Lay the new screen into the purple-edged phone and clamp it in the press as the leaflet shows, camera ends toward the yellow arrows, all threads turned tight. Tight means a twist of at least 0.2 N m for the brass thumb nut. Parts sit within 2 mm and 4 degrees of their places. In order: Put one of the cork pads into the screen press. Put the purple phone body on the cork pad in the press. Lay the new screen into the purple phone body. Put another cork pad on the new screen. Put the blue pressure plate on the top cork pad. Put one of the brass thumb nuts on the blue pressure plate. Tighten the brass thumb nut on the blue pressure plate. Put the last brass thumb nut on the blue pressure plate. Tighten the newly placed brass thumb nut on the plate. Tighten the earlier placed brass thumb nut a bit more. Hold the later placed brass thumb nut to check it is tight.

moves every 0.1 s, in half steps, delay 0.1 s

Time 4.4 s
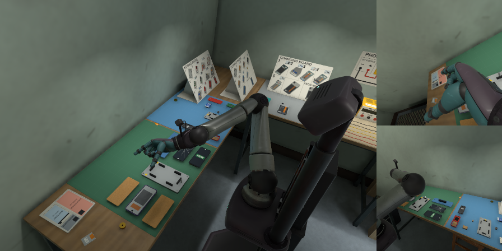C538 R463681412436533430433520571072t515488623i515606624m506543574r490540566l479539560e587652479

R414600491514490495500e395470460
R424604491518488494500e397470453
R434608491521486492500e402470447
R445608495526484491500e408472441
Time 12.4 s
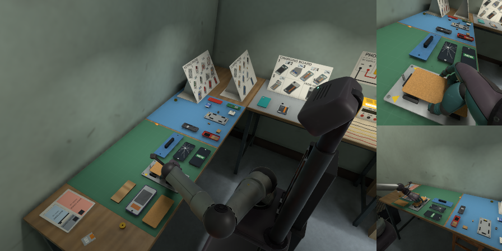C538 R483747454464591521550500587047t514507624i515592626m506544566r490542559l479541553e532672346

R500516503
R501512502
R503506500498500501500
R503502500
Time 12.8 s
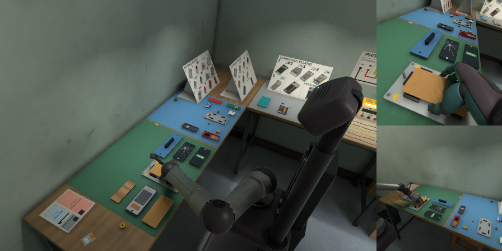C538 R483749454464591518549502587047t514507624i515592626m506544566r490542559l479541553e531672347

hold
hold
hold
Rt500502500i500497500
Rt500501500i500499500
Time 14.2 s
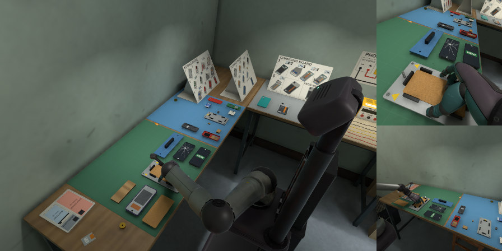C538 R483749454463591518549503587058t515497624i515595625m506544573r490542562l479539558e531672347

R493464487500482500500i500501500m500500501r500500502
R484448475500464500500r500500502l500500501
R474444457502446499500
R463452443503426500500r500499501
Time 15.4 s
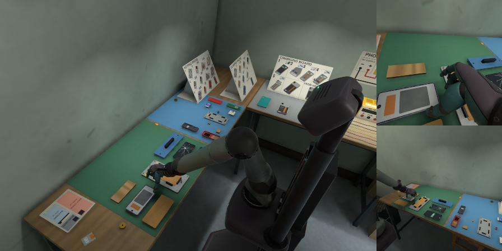C538 R467739429466592480451500587059t515497624i515596625m506544574r490540566l478539559e548627383

R461496447500432503500e504482648
R462502448500434503500e494498635
R466512453500440503500
R473516463497454502500
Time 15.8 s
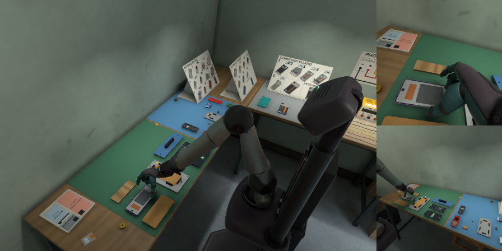C538 R460740419475592469420499560059t515497624i515596625m506544574r490540566l478539559e548623411

R486512478497472502500
hold
R500502497
hold
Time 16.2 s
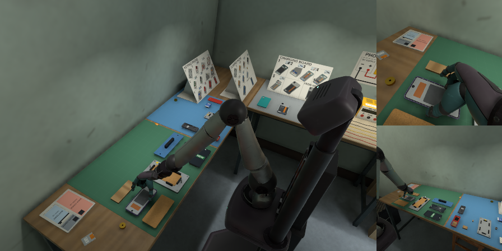C538 R458741416479591465413499550059t515497624i515596625m506544574r490540566l478539559e547625420

hold
hold
hold
R504524502500498500500
R502546503
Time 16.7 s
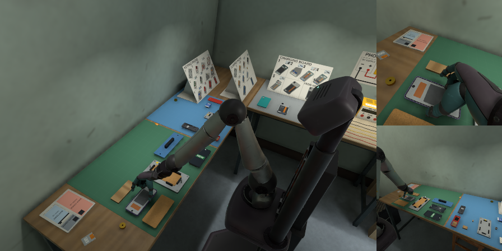C538 R458741416479591465413499550059t515497624i515596625m506544574r490540566l478539559e546625420

R502558503
R502550503
R504532502502500499500
hold
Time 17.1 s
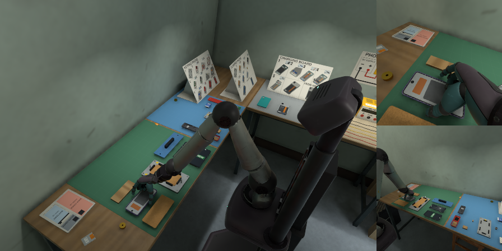C538 R458750416479591464413499549059t515497624i515596625m506544574r490540566l478539559e539629421

R503504500
hold
hold
hold
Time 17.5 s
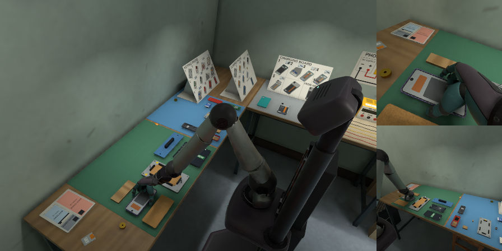C538 R458751416480592465413499549059t515497624i515596625m506544574r490540566l478539559e539630420

Rt500505500i500495500
R503496500
Ri500495500
R503492500t500504500i500495500
R506474505498506501500t500504500i500495500
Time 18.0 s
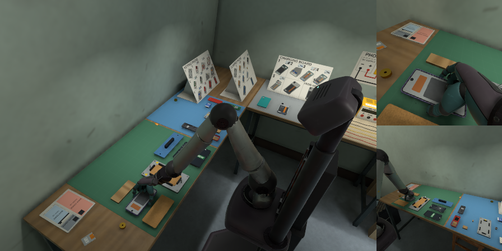C538 R458751416480592465413499549051t515502625i515591625m506544574r490540566l478539559e539630420

R511454512500514500500t500504500i500501500
R519442523500528500500t500502500i500497500
R529446533500542500500t500507500i500492500m500500498r500501498l501500499
R536458543500554500500t500509500i500488500m500500497r500500497l501500497
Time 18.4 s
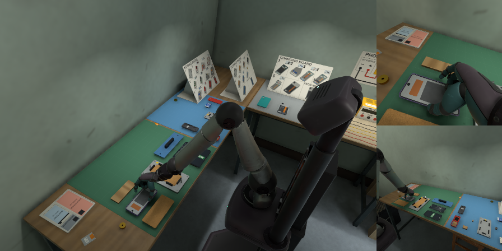C538 R460743419475591468420499560044t515506625i515586625m506544574r490540565l479539559e545625413

R538470549500560500500t500504500i500495500m500500501r500500501l500500501
R540480552500564500500t500503500i500495500m500500502l500500501
R542488554500568500500t500503500i500495500
R544492557500572500500
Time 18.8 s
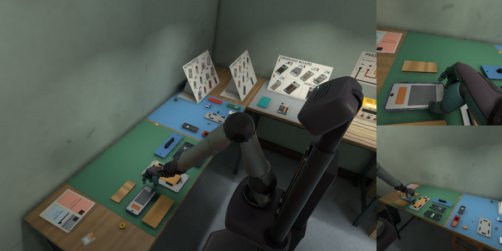C538 R466740428466592478446501584033t515513625i515577625m506544574r490540566l479539559e548624391

R545492559503574500500t500504500i500495500
R546492560503578500500t500504500i500495500
R545492562503580500500t500504500i500495500
R545492562503582500500t500505500i500495500
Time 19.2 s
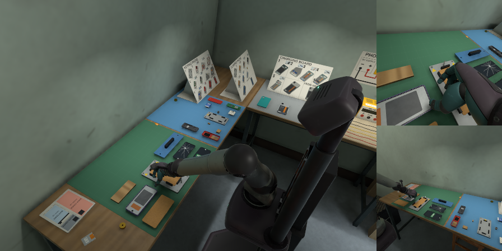C538 R473740439461592494486501599025t515517625i515571625m506544574r490540566l479539559e545638363

R543494563504582502500t500505500i500495500
R543500560503580500500t500505500i500495500
R540510555503572500500t500505500i500495500
R534520547500560500500t499505500i500495500
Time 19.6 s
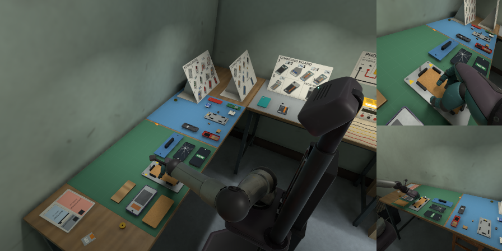C538 R480740449462592512530500595016t516523625i515565626m506544574r490540566l479539559e538662346

R526532536500544500500t499505500i500494500
R518534524500528500500t500505500i501494500
Rt500505500i500494500
R506512505t500505500i500494500
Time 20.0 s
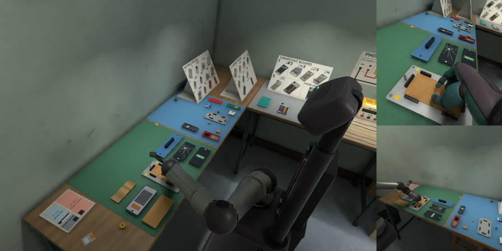C538 R483745454465592520549500587006t515529625i516558626m506544574r490540566l479539559e533672346

Rt500505500i501494500
Rt500506500i501494500
Rt500506500
R500496497500498500500t500499500i499503500
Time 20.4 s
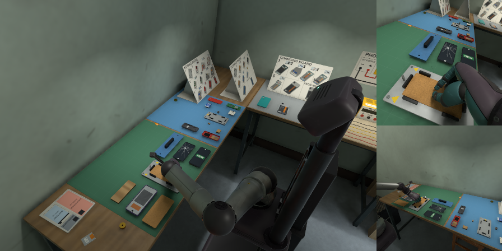C538 R483746454465592520549500587000t515536625i517551625m506544574r490540566l479539559e532672346

R489480481500476500500t500486499i498520500
R473464460500448500500t500473500i498532500
R461458439500422500500t500465500i498534501
R452464426500406500500i500528500
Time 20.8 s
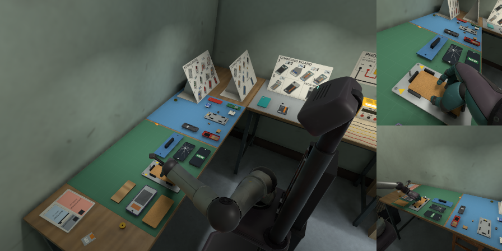C538 R479741448462592511528500596036t515511625i515582626m506544574r490540566l479539559e538661347

R449476426501402502500t500485499
R448488429501406502500
R453492435501414502500
R455494438500422503500
